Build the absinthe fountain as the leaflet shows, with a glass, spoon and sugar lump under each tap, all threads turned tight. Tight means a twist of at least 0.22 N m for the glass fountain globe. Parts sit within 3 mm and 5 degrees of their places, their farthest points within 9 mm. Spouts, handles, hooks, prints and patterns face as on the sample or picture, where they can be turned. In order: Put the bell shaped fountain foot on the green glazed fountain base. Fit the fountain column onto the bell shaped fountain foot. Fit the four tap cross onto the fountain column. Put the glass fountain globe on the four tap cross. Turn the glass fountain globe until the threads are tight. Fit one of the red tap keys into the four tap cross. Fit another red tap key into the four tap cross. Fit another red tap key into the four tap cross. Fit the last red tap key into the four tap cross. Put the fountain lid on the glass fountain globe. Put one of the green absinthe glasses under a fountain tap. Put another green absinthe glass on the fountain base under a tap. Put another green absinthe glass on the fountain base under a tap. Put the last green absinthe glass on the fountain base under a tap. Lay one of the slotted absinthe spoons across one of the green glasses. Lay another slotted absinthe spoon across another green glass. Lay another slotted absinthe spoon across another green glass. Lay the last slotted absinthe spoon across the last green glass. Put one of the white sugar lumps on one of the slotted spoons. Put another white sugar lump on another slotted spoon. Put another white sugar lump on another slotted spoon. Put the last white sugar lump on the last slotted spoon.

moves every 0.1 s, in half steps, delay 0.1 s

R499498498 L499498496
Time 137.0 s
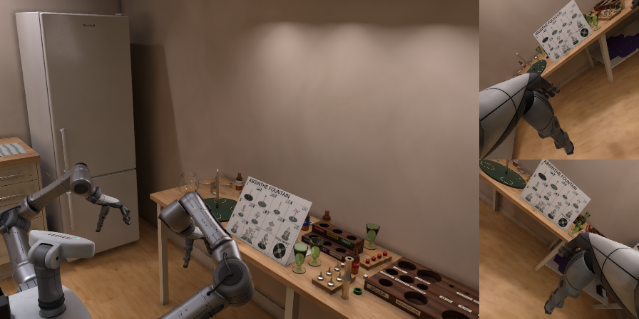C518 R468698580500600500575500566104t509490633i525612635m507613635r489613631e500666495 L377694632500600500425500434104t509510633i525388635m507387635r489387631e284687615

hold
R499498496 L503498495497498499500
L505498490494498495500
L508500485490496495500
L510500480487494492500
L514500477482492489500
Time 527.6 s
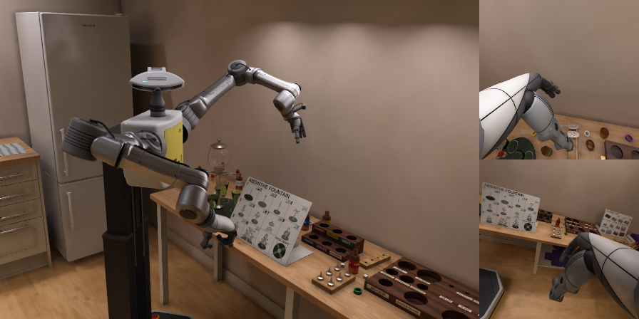C518 R486663541487595527592501539020t516526622i517576624m507547580r489543571e394576527 L578626745529595491472500404099t509506633i526391635m507391635r489456572e499554784

hold
hold
hold
E501500
E509500
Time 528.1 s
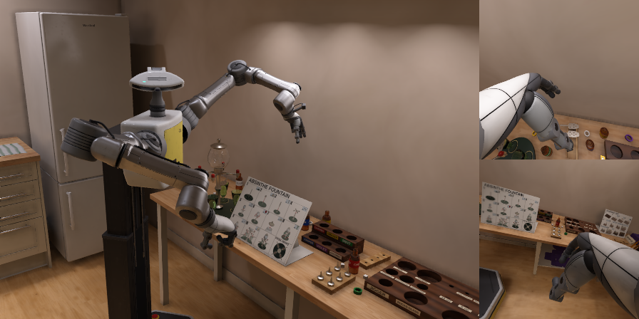C518 R486663541487595527592501539020t516526622i517576624m507547580r489543571e394576527 L578626744529595492472500404099t509506633i526391635m507391635r489456572e498554784

E525500
E549499
E576499
E601499
E624499
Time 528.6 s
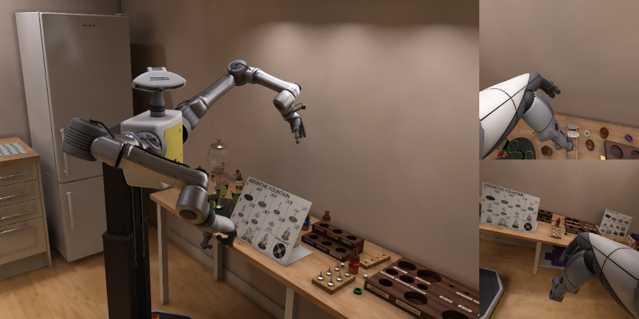C518 R486663541487595527592501539020t516526622i517576624m507547580r489543571e394576527 L578626744529595492472500404099t509506633i526391635m507391635r489456572e498554784

E644499
E659499
E670499
E675499
E676499
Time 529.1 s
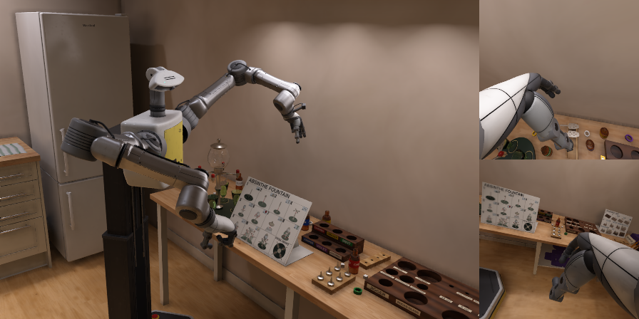C518 R486663541487595527592501539020t516526622i517576624m507547580r489543571e394576527 L578626744529595492472500404099t509506633i526391635m507391635r489456572e498554784

E671499
E661499
E647499
E629499
E606499
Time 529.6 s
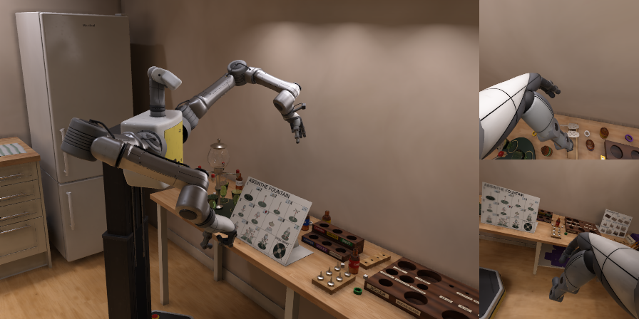C518 R486663541487595527592501539020t516526622i517576624m507547580r489543571e394576527 L578626744529595492472500404099t509506633i526391635m507391635r489456572e498554784

E580500
E551500
hold
hold
hold
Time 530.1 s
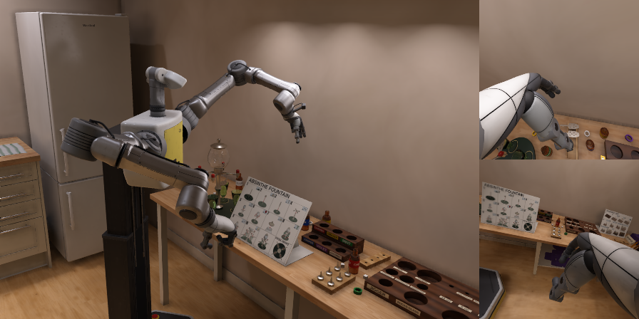C518 R486663541487595527592501539020t516526622i517576624m507547580r489543571e394576527 L578626744529595492472500404099t509506633i526391635m507391635r489456572e498554784

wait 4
Li499500500m500501500
Lt500501500i497499500m499516499
Lt500502500i494498500m499547482
Lt500503500i493498499m499554461
Li494498499m501539450
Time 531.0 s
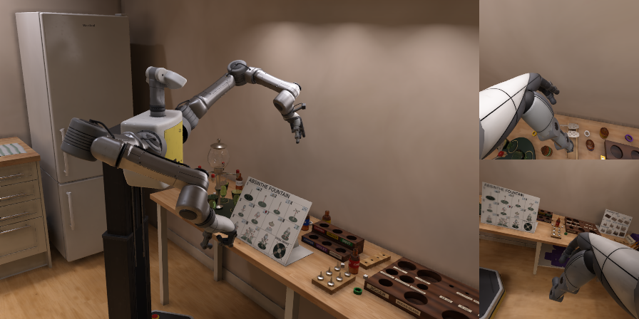C518 R486663541487595527592501539020t516526622i517576624m507547580r489543571e394576527 L578626744529595492472500404084t509508633i521389635m506427625r489456572e498554784

Lt500501500i498499500m500515466
Li498499500m501504486
Lm501501496
hold
L498506507500502500500t501497501i500503501
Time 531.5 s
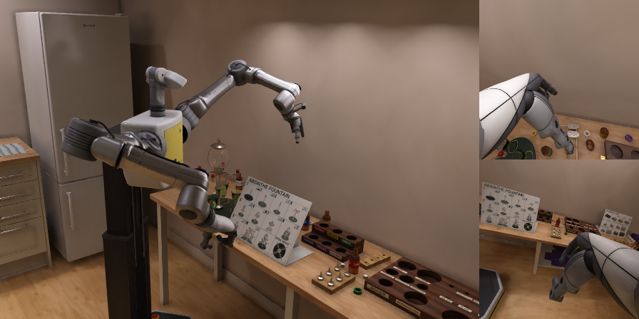C518 R486663541487595527592501539020t516526622i517576624m507547580r489543571e394576527 L578626744529595492472500404073t509510633i516388634m507453581r489456572e498554784

L498520511500504500500t501494500i500507501
L498542521500508500500t502491500i500510501
L499564533499512498500t502490500i500510500
L500576540499516498500t502490500i500510500
L499582543500518500500t502490497i500510497
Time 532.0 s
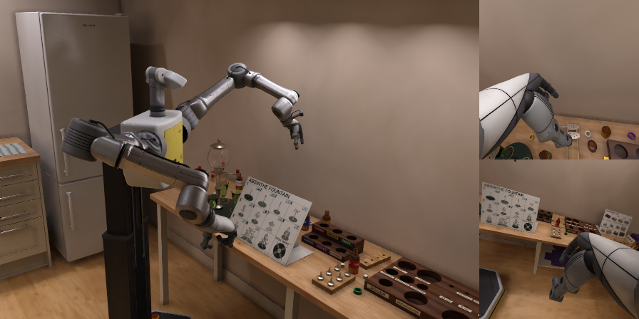C518 R486663541487595527592501539020t516526622i517576624m507547580r489543571e394576527 L578637749529595489465500406055t511498634i516400635m507453581r489456572e498558788

L499586543500518500500t502490493i500510493e499532523
L499586543499516498500t503490491i500510491e500532520
L499584543499516498500t502490491i500509491e501534519
L499586543499516498500t502491496i500504497e503540520
L501586542499516498500t500495500i501504500m500500498r500500499e502552526
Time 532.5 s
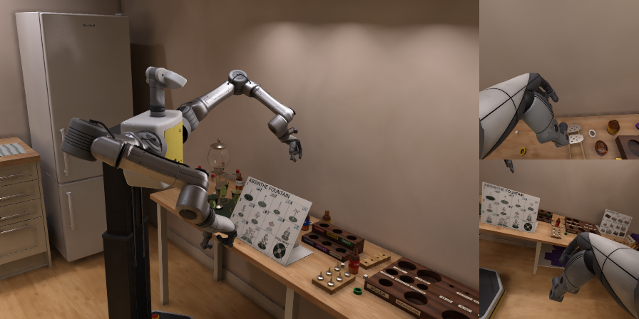C518 R486663541487595527592501539020t516526622i517576624m507547580r489543571e394576527 L579663761526595484449500414028t515480623i517418624m507453581r489456572e497569796

L500588540500516500500t499504502i500500499m500500499r500501500
L500588537500514500500t500503499i500502498
L502588533499514498500t500500498
L504586529499512498500t501496498i500503500
L503582525500508497500t501496499i500502500r500499500
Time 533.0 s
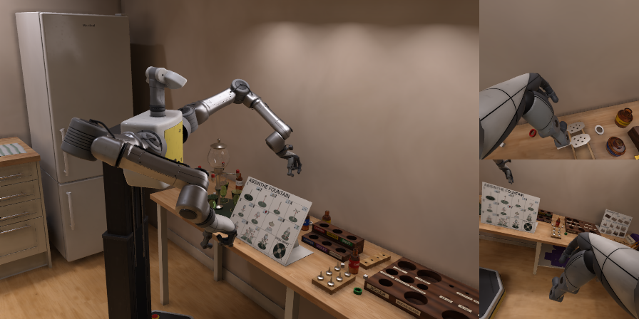C518 R486663541487595527592501539020t516526622i517576624m507547580r489543571e394576527 L579688770524595480437499422027t515480622i517421623m507453580r489457572e500582799

L503578520500506497500t500495499i501506499r500499499
L503576518500506500500t501487497i502514495m500500497r500500497e531542482
L505576516500504500500t500499500i500499500m500500501r500501500e533544478
L505574514r500500501e530550480
L503574510500502497500e529552479
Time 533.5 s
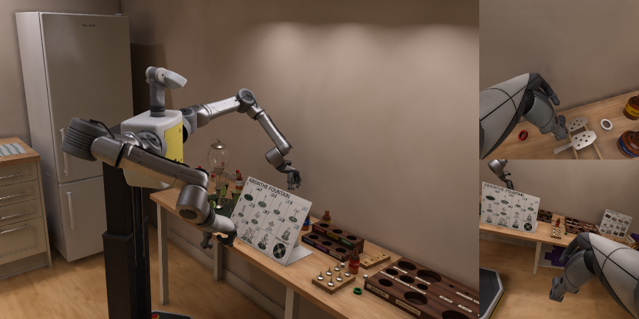C518 R486663541487595527592501539020t516526622i517576624m507547580r489543571e394576527 L581707774523595479434500425016t516473621i518427622m507453579r489457570e506591796

L505576506e528556477
L505576506500500500500
L505572506
L505562506
L504544505
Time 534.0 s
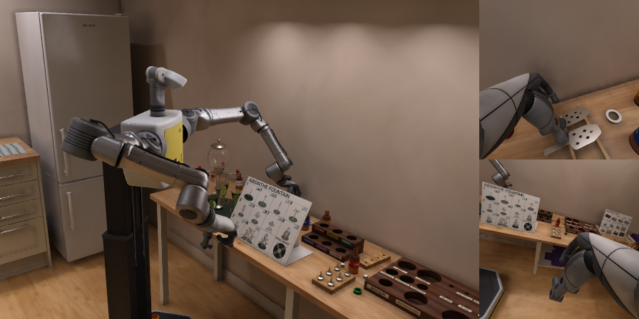C518 R487663541487595527592501539020t516526622i517576624m507547580r489543571e394576527 L583728776522595479433499426022t515476622i517422623m507453580r489456571e513606791

L500526503
hold
hold
hold
hold
hold
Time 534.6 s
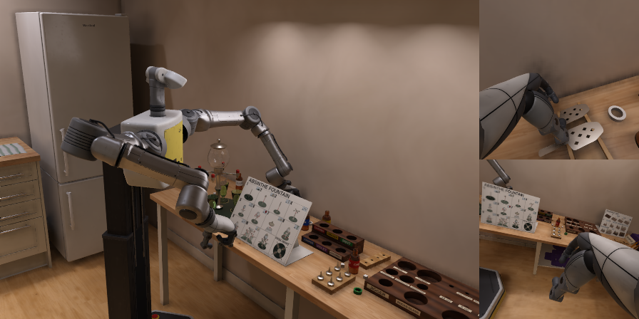C518 R486663541487595527592501539020t516526622i517576624m507547580r489543571e394576527 L583733777523595479433500425022t515476622i517422623m507453580r489456571e514612789

hold
hold
L499498498
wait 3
L500510500
L502522499
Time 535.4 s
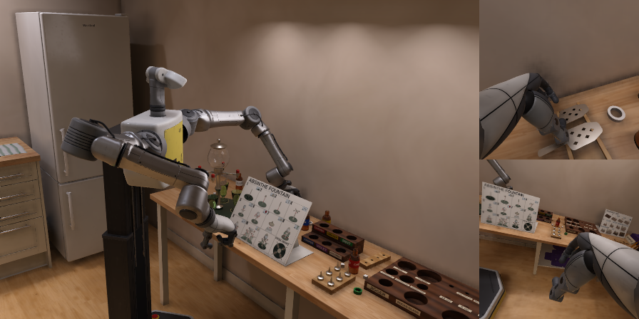C518 R486663541487595527592501539020t516526622i517576624m507547580r489543571e394576527 L583734776523595479433500425022t515476622i517422623m507453580r489456571e514613789

L503528498502500499500
L504528495
L504524495
L502516496
L500506500
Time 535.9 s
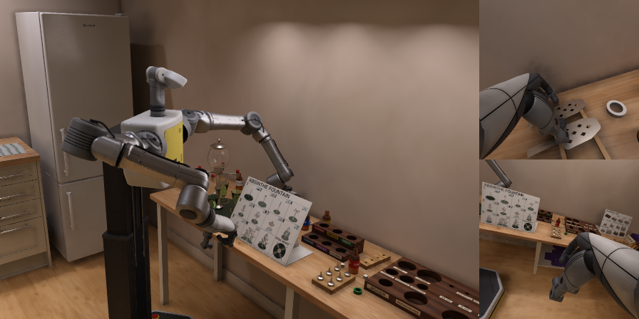C518 R487663541487595527592501539020t516526622i517576624m507547580r489543571e394576527 L585741775523595480433500425022t515476622i517422623m507453580r489456571e516619785

hold
hold
Lt500498500i500501500
Lt501495500i501504500
hold
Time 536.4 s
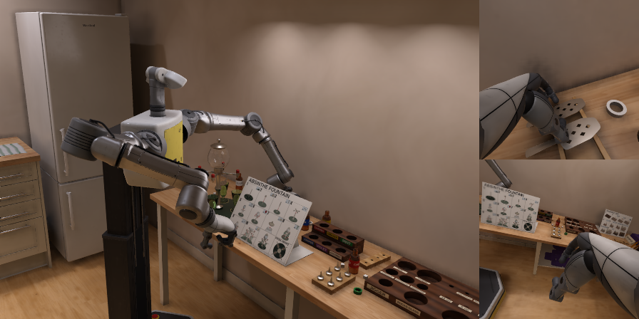C518 R486663541487595527592501539020t516526622i517576624m507547580r489543571e394576527 L585741775523595480433501425021t515475622i517423623m507453580r489456571e516619785

Lt500496500i500504500
Lt501496500i500504500
Lt501496500i500504500
Lt500499500i500502500
Lt500496499i501505498m500500498r500500498
Lt500493498i501507497m500500496r500500497
Lt500492498i501508497r500500497
Lt500491498i501509497m500500496r500500497
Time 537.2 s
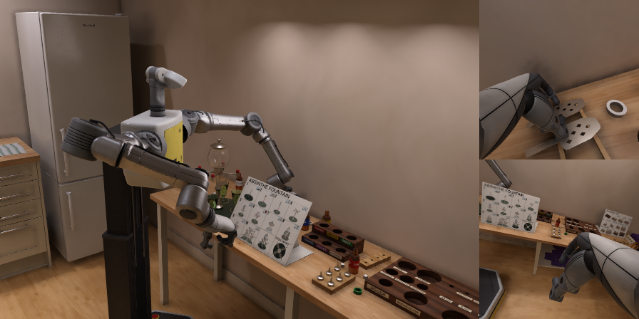C518 R486663541487595527592501539020t516526622i517576624m507547580r489543571e394576527 L585741775523595480433501425015t516471622i518427624m507453578r489456570e516619785

Lt501491498m500500497r500500497
Lt501491498m500500497r500500497
Lt501491498m500500497r500499497
hold
L500498500t501491498m500500497r500499497
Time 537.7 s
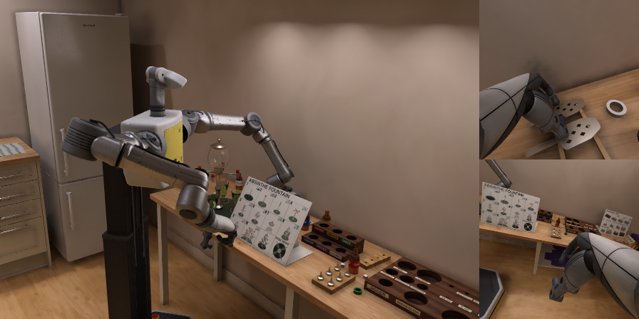C518 R486663541487595527592501539020t516526622i517576624m507547580r489543571e394576527 L585741775523595480433501425015t516471623i517427624m507453573r489456564e516619785

L498488501
L497476500t500491497m500500497r500499497
L497466500500496500500e503472500
L497460500500490500500t500491497m500499498r500499499e503472500
L495454496500480500500e505466496
